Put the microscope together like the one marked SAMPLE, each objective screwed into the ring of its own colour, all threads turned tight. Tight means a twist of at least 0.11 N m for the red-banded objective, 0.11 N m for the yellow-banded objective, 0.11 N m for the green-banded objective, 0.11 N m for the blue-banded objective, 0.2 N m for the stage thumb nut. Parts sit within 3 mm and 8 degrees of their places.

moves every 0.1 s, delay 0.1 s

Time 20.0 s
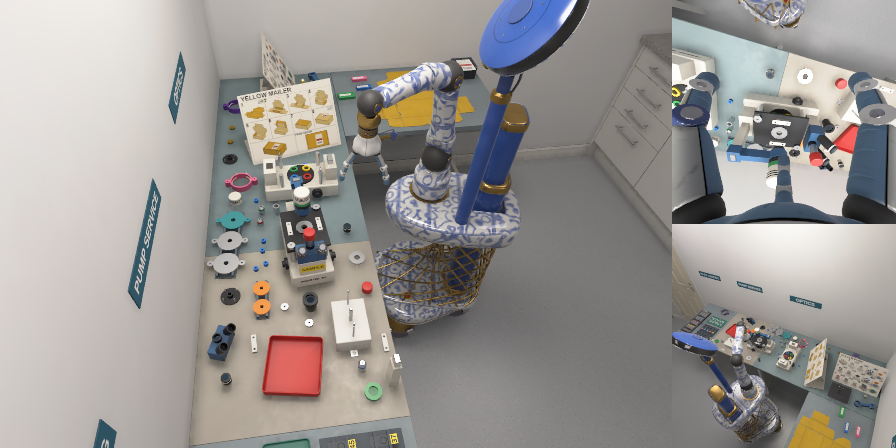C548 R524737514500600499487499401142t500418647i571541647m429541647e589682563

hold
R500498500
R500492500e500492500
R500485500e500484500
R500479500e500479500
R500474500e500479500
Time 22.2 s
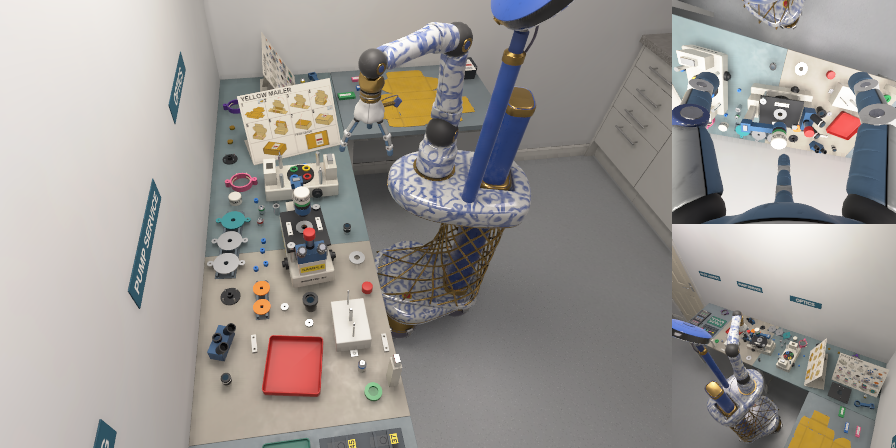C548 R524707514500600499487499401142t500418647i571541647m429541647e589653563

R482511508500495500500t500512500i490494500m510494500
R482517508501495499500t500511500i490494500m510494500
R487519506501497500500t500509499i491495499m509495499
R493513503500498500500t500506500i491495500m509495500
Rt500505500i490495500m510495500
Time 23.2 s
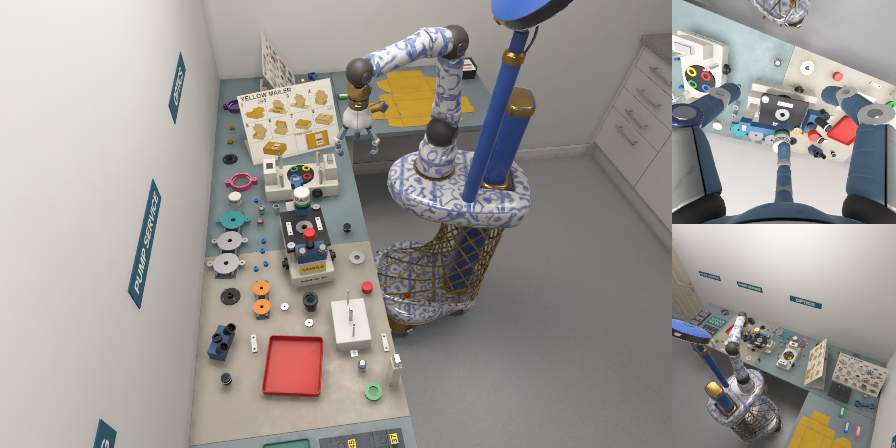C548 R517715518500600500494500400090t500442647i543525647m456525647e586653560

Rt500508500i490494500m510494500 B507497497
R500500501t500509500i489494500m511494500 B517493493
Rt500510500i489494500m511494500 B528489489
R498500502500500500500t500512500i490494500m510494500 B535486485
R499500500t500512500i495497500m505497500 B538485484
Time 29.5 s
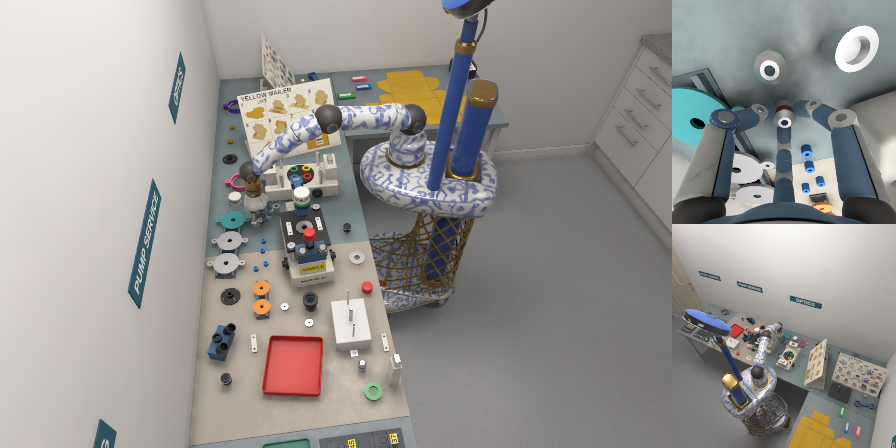C548 R426817533500600500576500435022t500482647i517510646m484509646e494715552

Rt500521488i475486483m524486483
Ri476486484
Rt500520489
hold
Rm523485484
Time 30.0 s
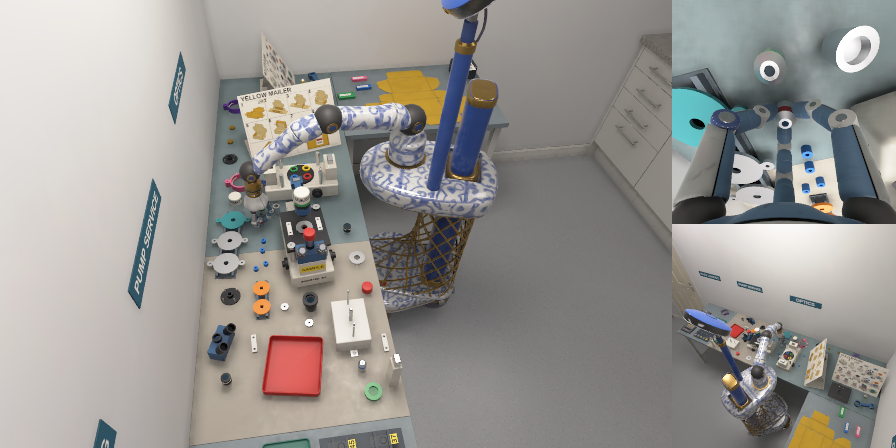C548 R426817533500600500576500435019t500484646i516509645m485509645e494715552

hold
R500498500
R500490500
R501479501
R503466503500499500500
R506456506500497500500
R514453514500495500500e517458507
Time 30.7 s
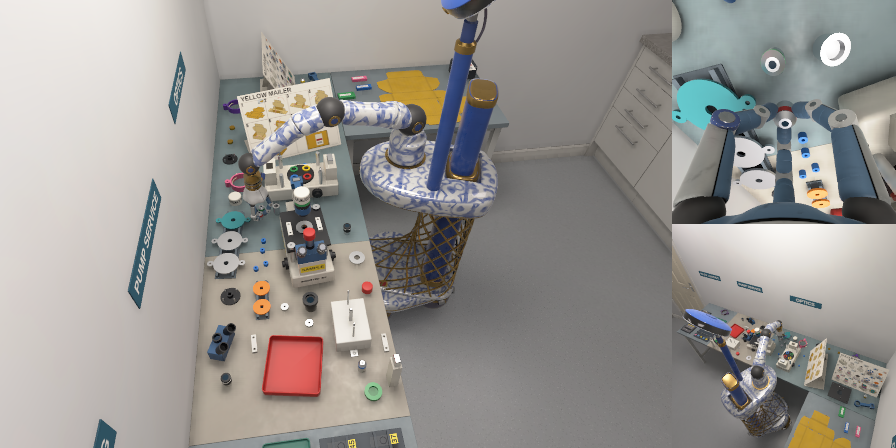C548 R427804534499600500577501437019t500484646i516509645m485509645e497704554

R522454522500493500500e522452511
R529460530500492499500e525452517
R534468537500491499500e526454521
R538478541500490499500e527460523
R540485543501490499500
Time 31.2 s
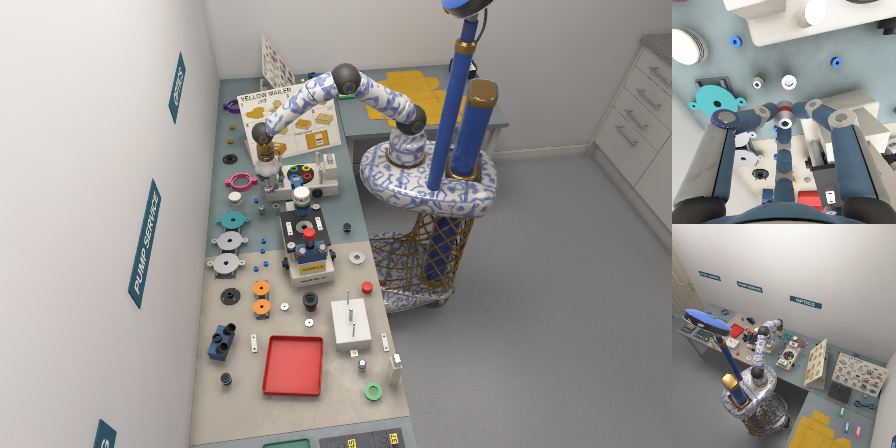C548 R443785551499600499586501449019t500484646i516509645m485509645e511679563

R541491543501490499500
R541495543500490499500
R541501543500491499500
R539507542501493499500
R531514533501496499500
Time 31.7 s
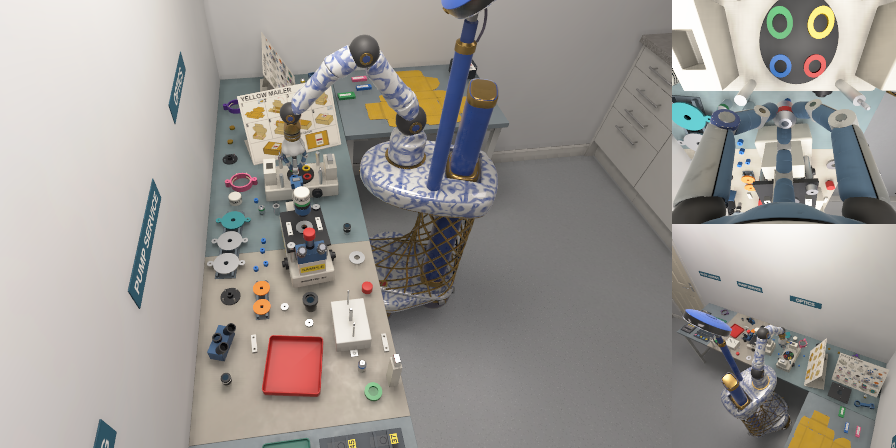C548 R464784574499600500593501464019t500484646i516509645m485509645e524666576

R522520523500497499500
R512518513
R504512505
R501506501
hold
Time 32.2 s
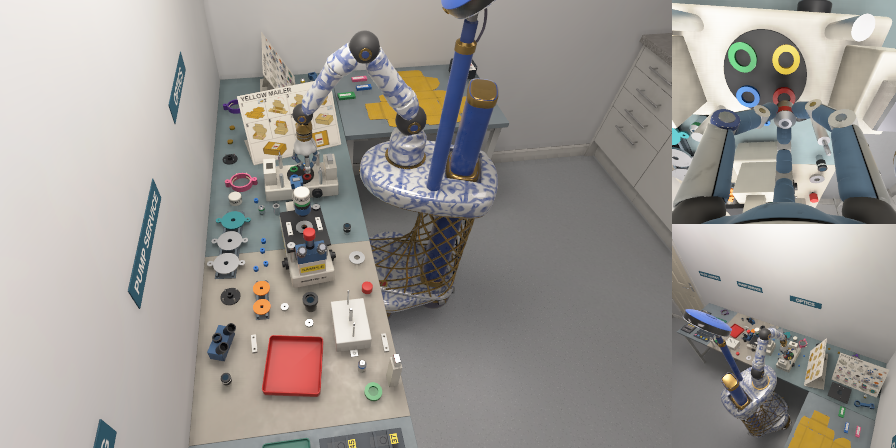C548 R471792580500600500594500466019t500484646i516509645m485509645e523667579

hold
hold
R499503500501500501500e497501503
R499506501e495502504
R500508501e495503503
R500508500501500500500e495504503
